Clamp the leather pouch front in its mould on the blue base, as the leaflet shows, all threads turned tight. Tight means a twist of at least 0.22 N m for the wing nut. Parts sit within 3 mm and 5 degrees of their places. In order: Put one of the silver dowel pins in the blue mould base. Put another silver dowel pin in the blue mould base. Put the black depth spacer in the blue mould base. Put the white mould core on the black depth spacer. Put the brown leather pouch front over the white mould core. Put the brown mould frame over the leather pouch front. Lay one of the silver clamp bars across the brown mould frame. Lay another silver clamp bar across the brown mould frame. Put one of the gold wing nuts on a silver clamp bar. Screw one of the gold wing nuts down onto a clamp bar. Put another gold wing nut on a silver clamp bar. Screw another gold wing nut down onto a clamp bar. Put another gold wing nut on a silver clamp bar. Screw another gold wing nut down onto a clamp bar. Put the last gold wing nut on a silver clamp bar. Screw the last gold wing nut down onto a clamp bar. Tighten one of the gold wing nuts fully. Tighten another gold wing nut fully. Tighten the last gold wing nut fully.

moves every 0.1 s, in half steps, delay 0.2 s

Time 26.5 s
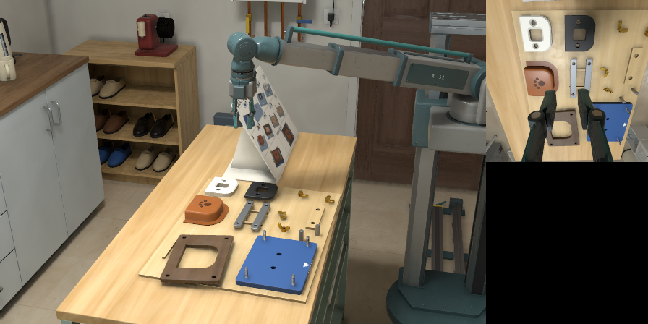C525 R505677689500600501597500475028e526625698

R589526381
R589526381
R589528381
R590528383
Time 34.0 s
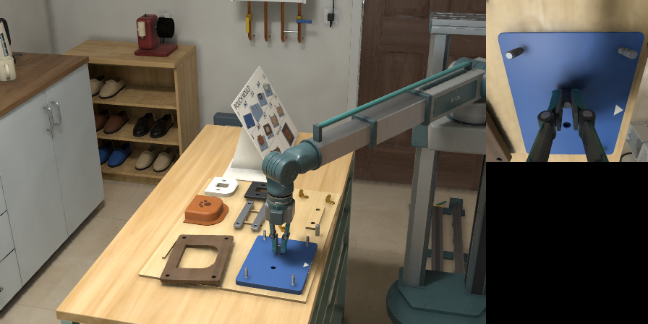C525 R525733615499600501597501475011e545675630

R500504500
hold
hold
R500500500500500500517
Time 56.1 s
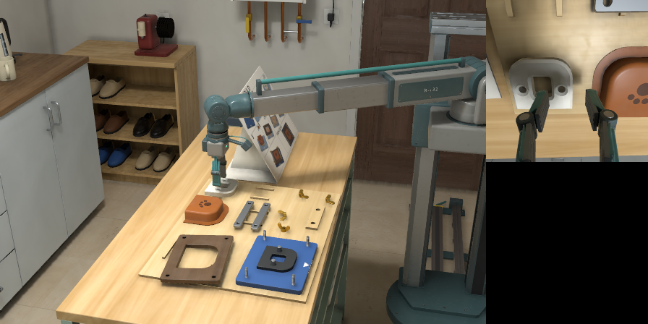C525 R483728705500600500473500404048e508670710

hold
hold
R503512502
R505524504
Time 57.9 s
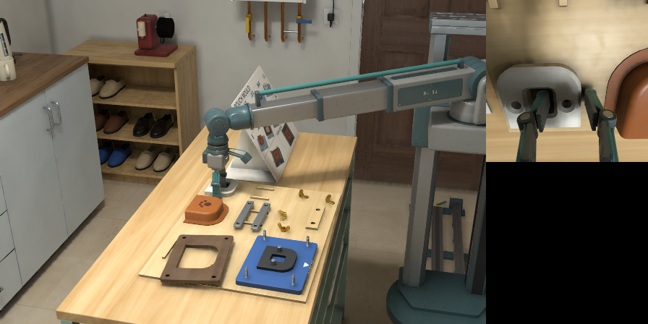C525 R483738706500600500472500404042e508680711

hold
hold
hold
R500474500
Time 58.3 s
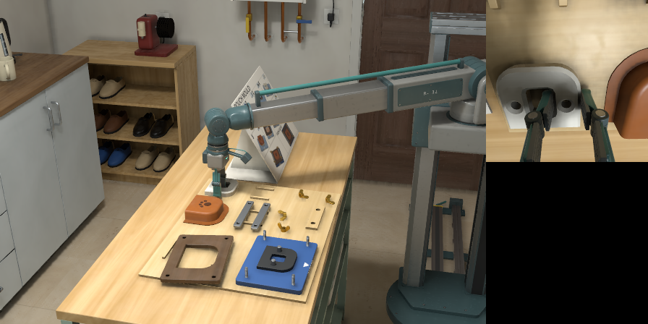C525 R483738706500600500472500404033e508680711

R502448494
R511424471
R522418442
R534436406
R544462381
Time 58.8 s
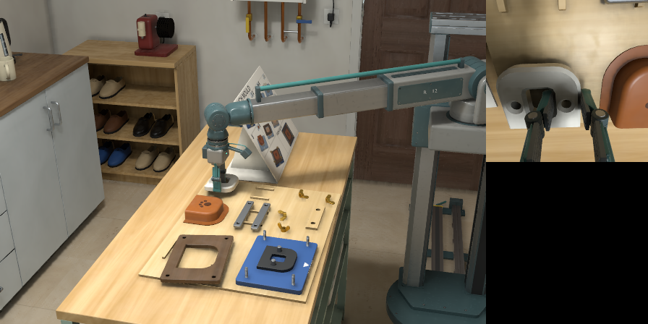C525 R483732705500600500472500404033e508674710

R549482368
R551494362
R552498360
R552500357
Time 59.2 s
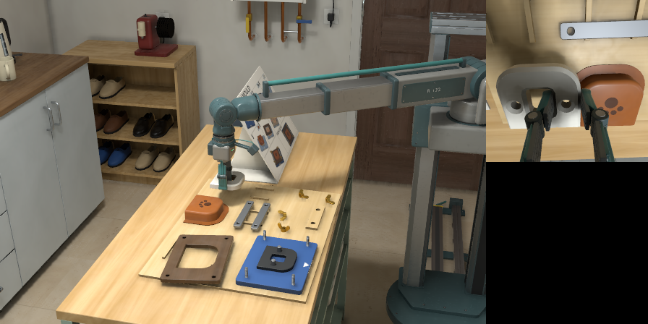C525 R489724689500600500472500404033e513667696

R552500357
R552500357
R552500360
R552500360
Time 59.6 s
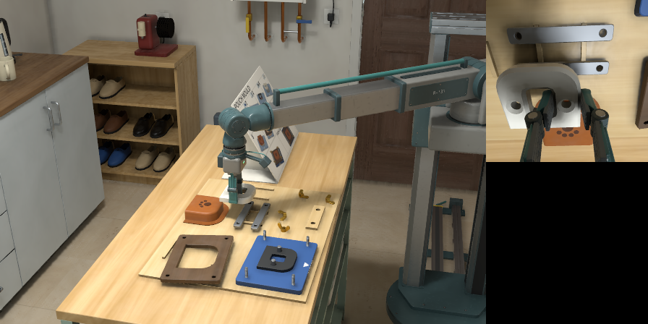C525 R497724667500600500472500404033e520667676

R552498360
R554498358
R554498358
R554500358
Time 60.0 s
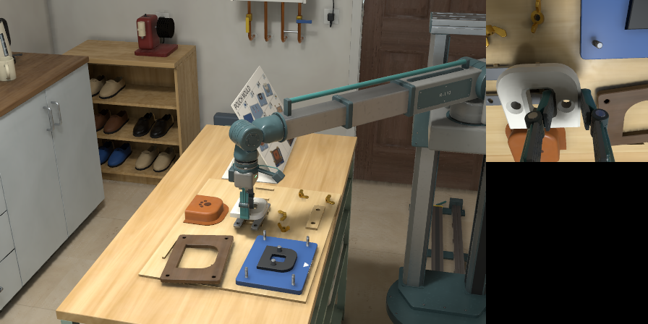C525 R505724645500600500472500404033e527667657

R552500360
R551500362
R546500373
R542502387
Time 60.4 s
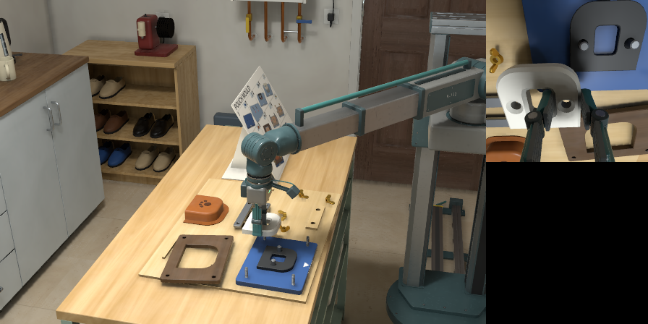C525 R514724622500600500472500404033e534667637

R532510412
R523516438
R513516465
hold
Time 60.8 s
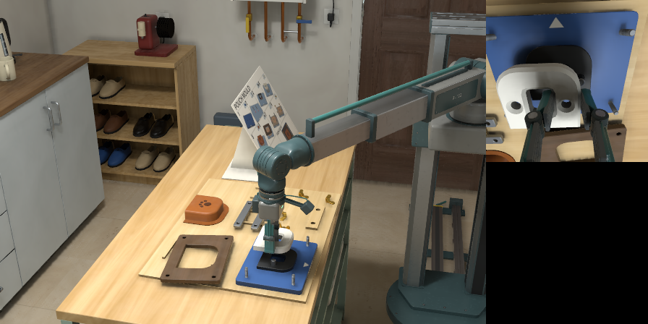C525 R520725604500600500472500404033e540668620

hold
hold
hold
R500500500501500498500
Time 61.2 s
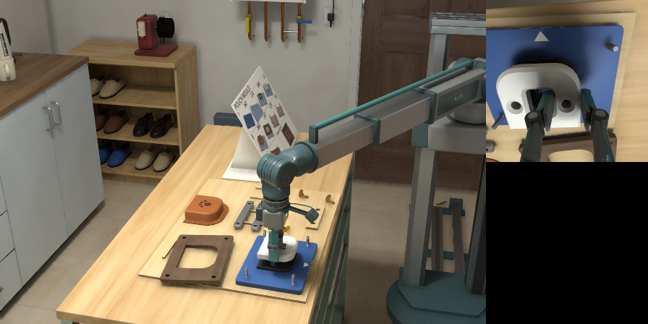C525 R522727599500600500472500404033e541670616

R498504499
R500508497500502497500
R498512499
R500512500
R500514500501500498500
R500514500
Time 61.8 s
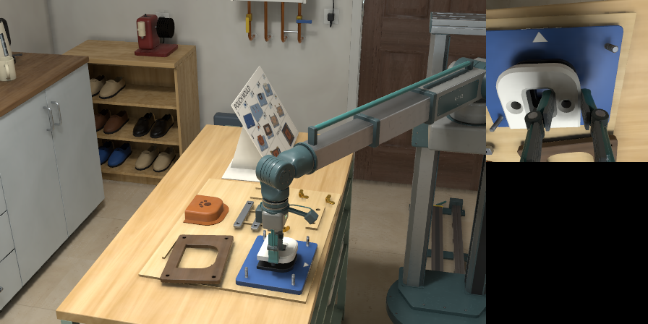C525 R522728599501600500471500404033e540671615

R500514500
R500514500
R500514500
R500512500
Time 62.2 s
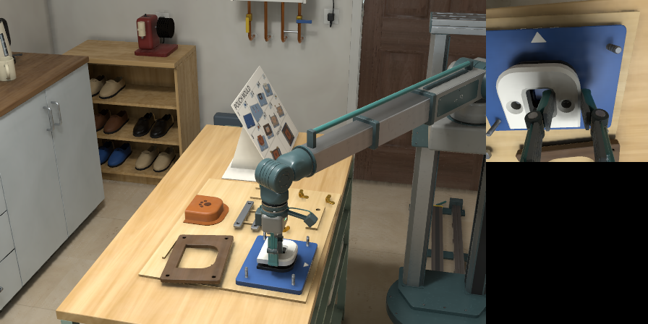C525 R522730599502600500471501404033e540672615

hold
hold
hold
hold
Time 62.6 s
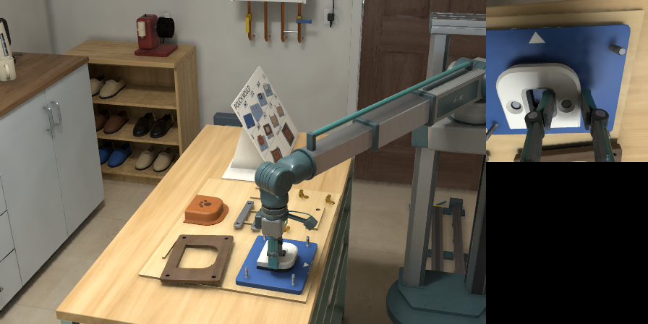C525 R522732599502600500471501404033e540674615

R500500500500500500515
hold
hold
R500500500
hold
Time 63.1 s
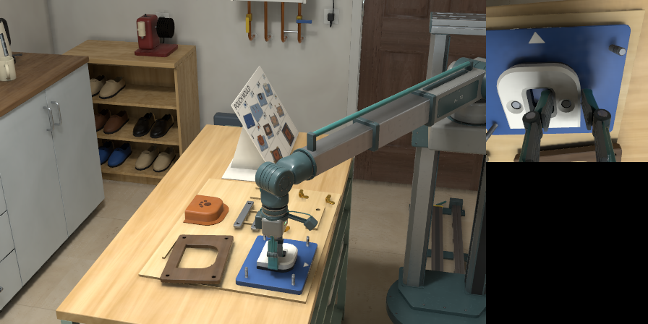C525 R522732599501600500471501404042e540674615

hold
R498478506500500500512
R490458517500504500500
R471452546500516500500
R452462576500530500500
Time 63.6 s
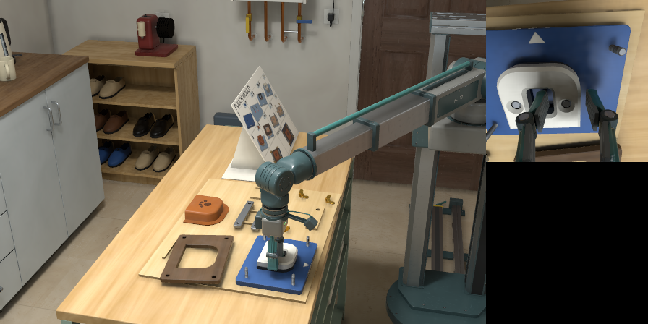C525 R522732599501600500471501404048e540674615

R436478602500546500500
R427488617502558501500
R425496624502570501500
R424500625502578501500
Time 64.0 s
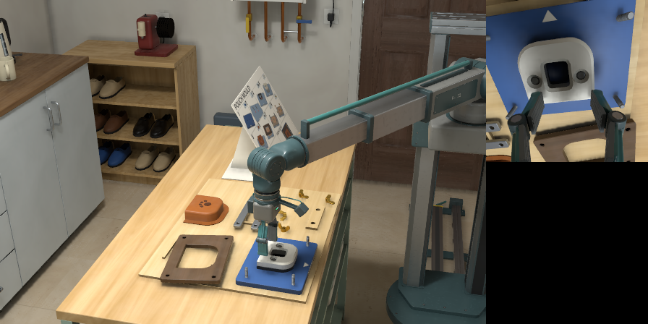C525 R516725608501600500459501409060e535668624

R421500626502584501500
R421500626502586501500
R422500624502588501500
R422500624500588503500
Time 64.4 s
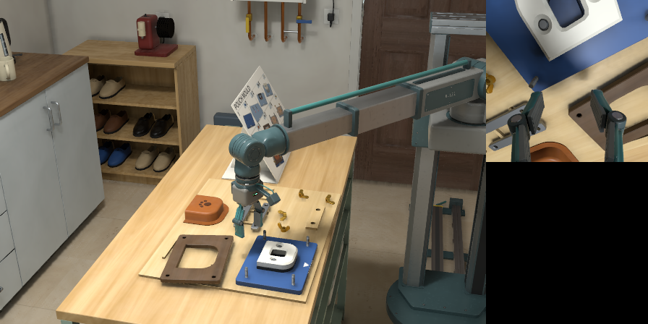C525 R504725628501600500427501432060e524668641

R422500624499586502500
R422500624499584502500
R424500625500578500500
R425500621502572501500
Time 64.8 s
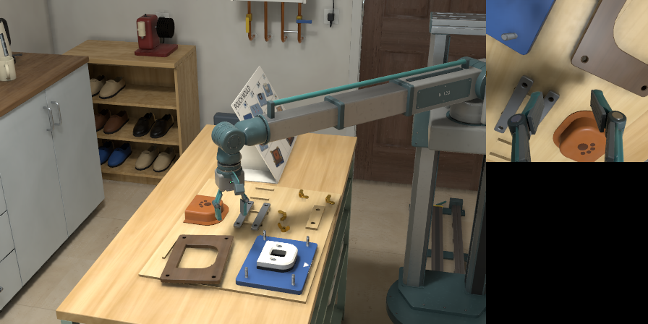C525 R492725647500600500404500473060e514668659

R430504613502560501500
R439508597502546501500
R454518573500532500500
R469524549500520500500
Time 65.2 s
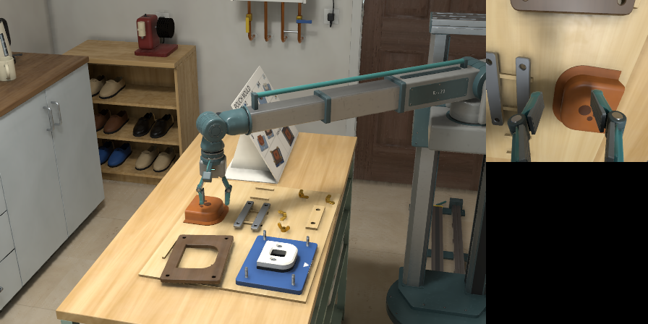C525 R480725666500600500401500513060e503668675

R484522525
hold
hold
hold
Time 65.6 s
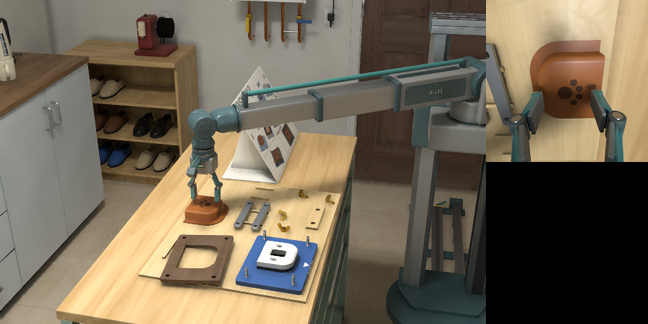C525 R474728676500600500404500528060e497671684

hold
R500500500500500500536
hold
hold
hold
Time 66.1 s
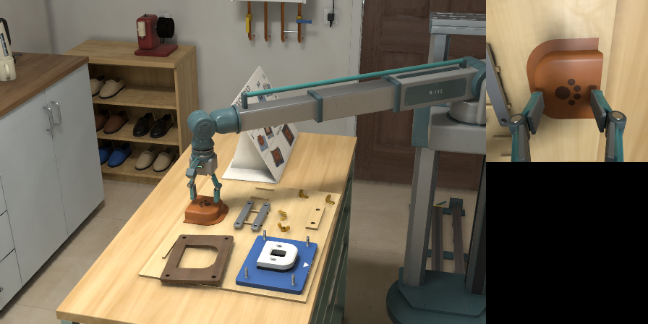C525 R474729677500600500404500528061e497671684

hold
hold
R500502500
R500508500
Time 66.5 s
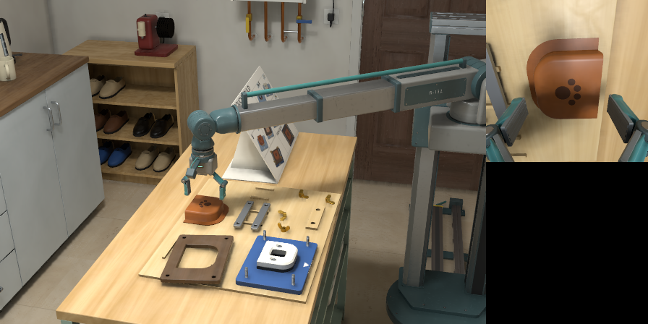C525 R474729677500600500404500528096e497671684

R499512502
R499516502
R500516503
R502516501
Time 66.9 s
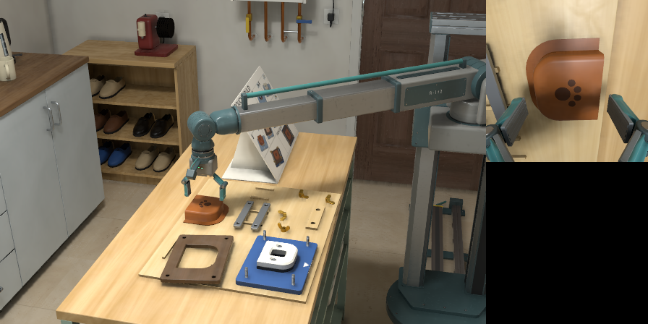C525 R474730677500600500404500528096e497672684

R502516501502500501500
R500516500
R500516500
R500514500
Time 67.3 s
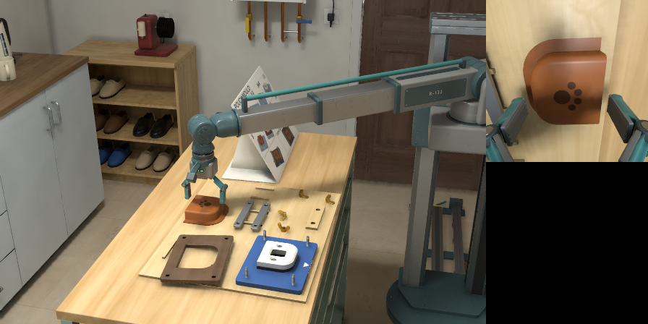C525 R474732677500600500404500528096e497674685

R500514500
R500514500
R500516500
R500516500
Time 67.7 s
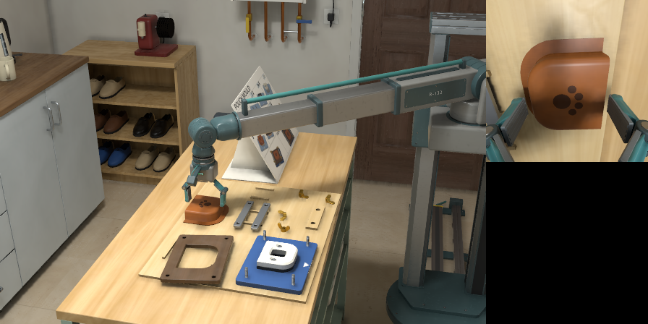C525 R474735677500600501404500528096e498676684

R500516500
R500516500
R500512500
R500508500
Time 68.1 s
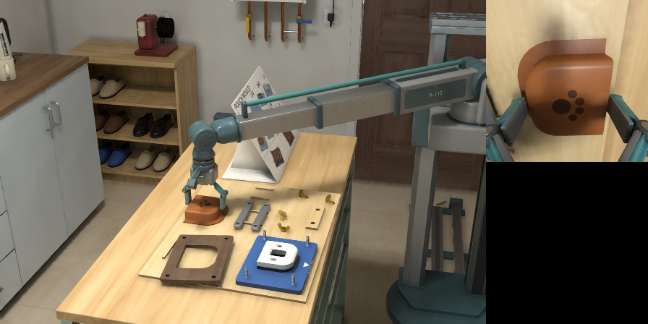C525 R474737677500600501404499528096e498678684

hold
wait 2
R500500500500500500492
hold
hold
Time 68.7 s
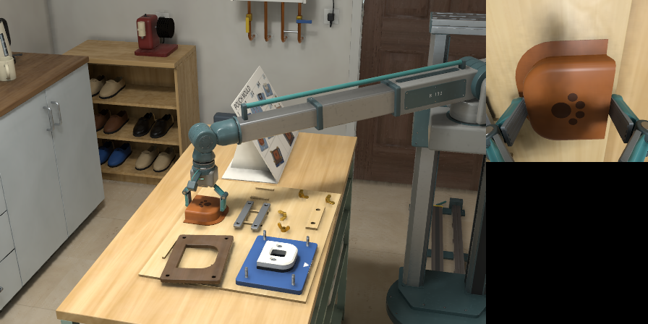C525 R474738677500600501404499528096e498680684

hold
hold
hold
hold
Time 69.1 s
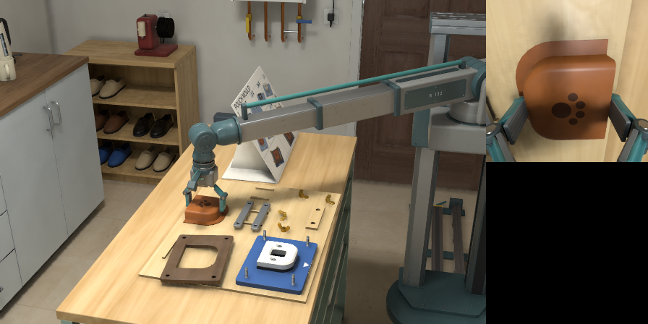C525 R474738677500600501404499528093e498680684

hold
R500476500
R502450497
R515424479
R532416456
R553432427
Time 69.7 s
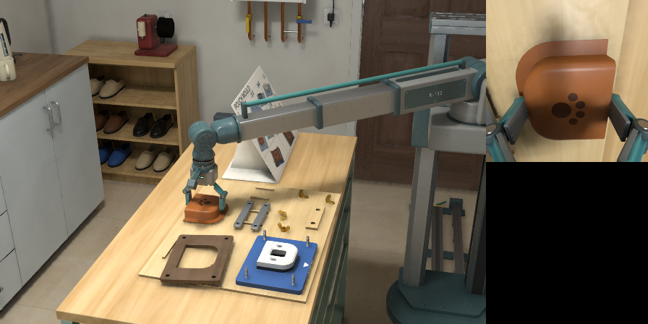C525 R474736677500600501404499528093e498677684

R571458406
R583480390
R586492385
R588498383
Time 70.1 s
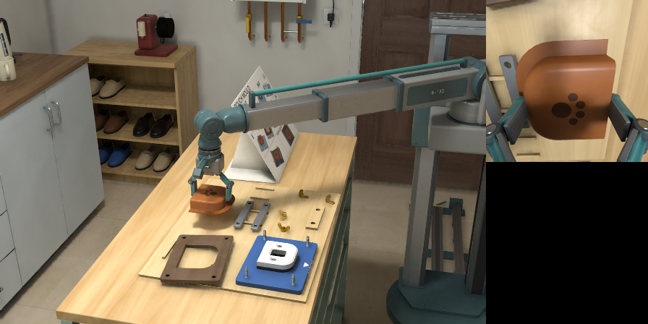C525 R480725668499600501404499528093e504668676

R588500383
R589500381
R589500381
R587500380
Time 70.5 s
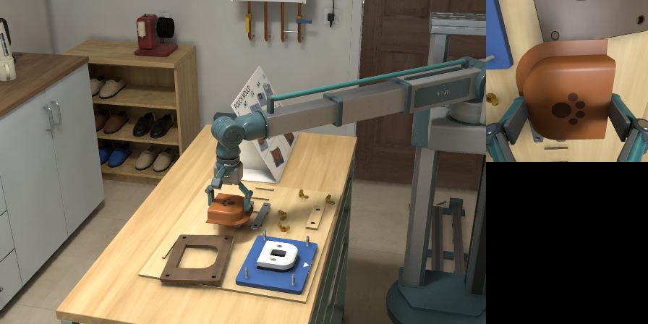C525 R494724650499600501404499528093e516667660

R586500382
R586500382
R585500386
R579502394
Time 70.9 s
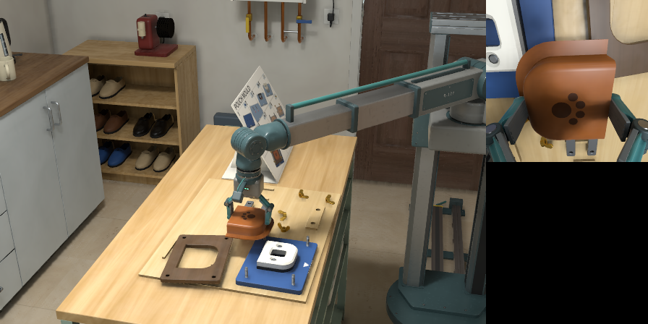C525 R507724631499600501404499528093e529667644

R570504407
R555510428
R538516448
R521514471
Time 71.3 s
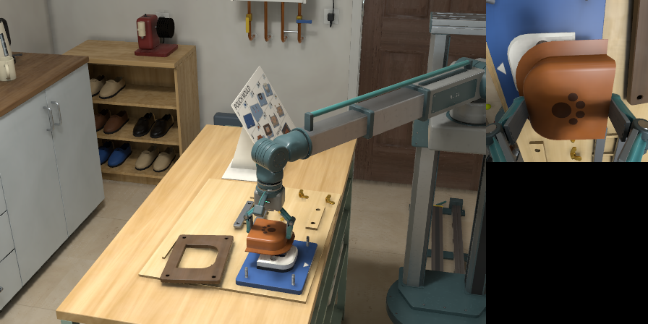C525 R520724614499600501404499528093e540667629

R509510487
R504502495498500499500
R501500498
hold
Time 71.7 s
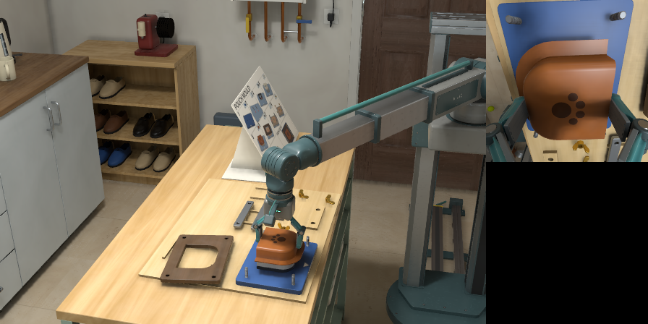C525 R525726607499600501404499528093e544669623

hold
R500502500
R497506500498500499500
R497510500
R497512500
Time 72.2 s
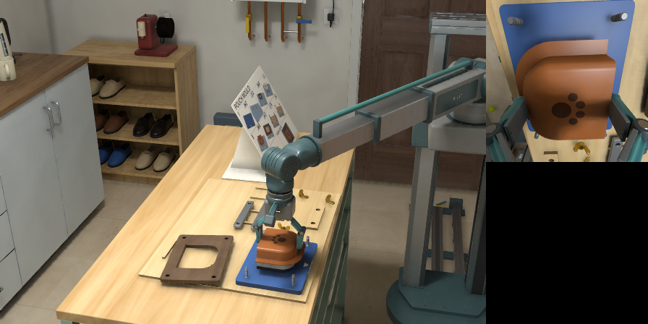C525 R525726607500600500404500528093e544669623

R498512499
R500514500
R500514500
R500514500
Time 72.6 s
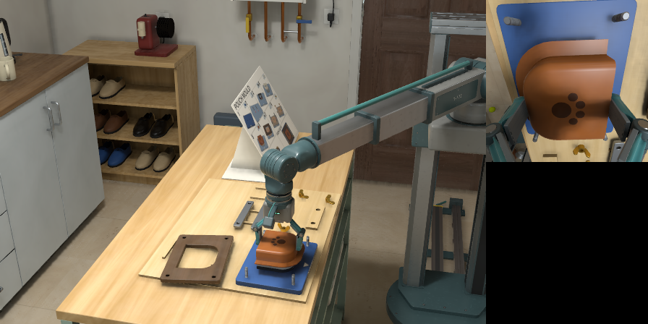C525 R524728607500600500404501528093e543670623

R500514500
R500514500
R500514500
R500514500
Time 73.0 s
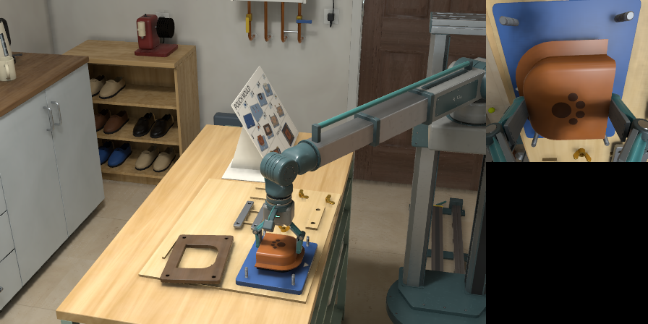C525 R524730607500600499404501528093e543672623

R499514502
R499514502
R499514502
R500514500
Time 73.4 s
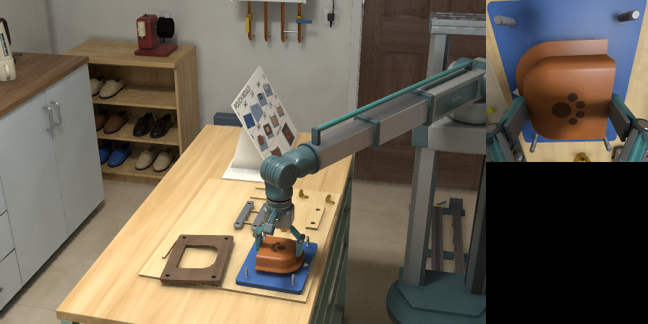C525 R524732607500600499404501528093e543674623

R500512500
hold
R498502499500500500500
R500500500
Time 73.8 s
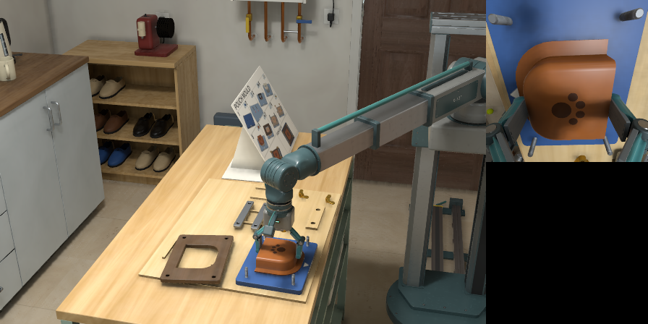C525 R524734607500600500404500528093e543676623

hold
hold
hold
hold
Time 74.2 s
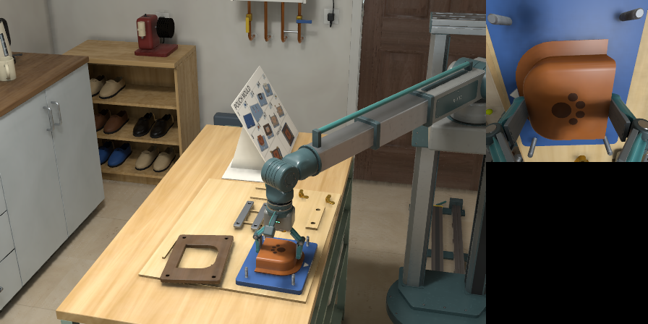C525 R524734607499600500404500528093e544676623

R500500500500500497510
hold
hold
hold
R493478502
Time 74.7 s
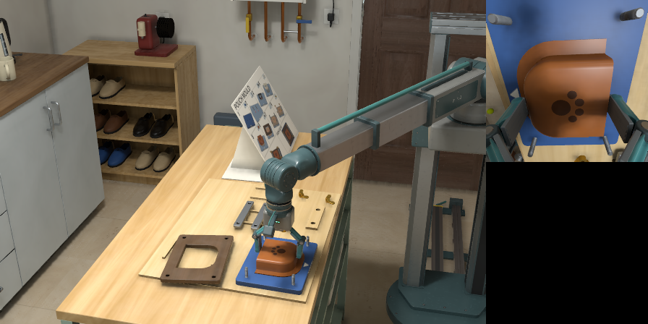C525 R524734607500600500404500528096e543676623

R480456503
R444448506500496500500
R406458511500492497500
R373478511499486494500
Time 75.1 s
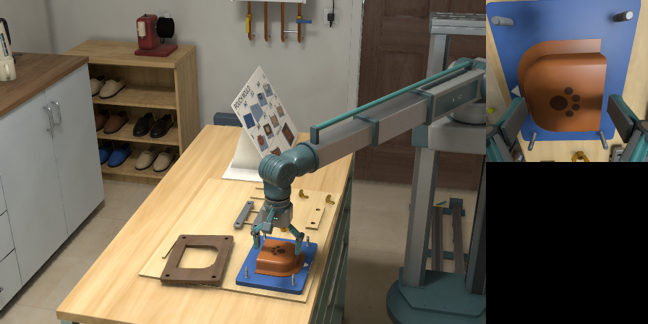C525 R523730607501600499404501528096e542674624

R359490514500484493500
R365498513499484494500
R377502512499486494500
R404508509
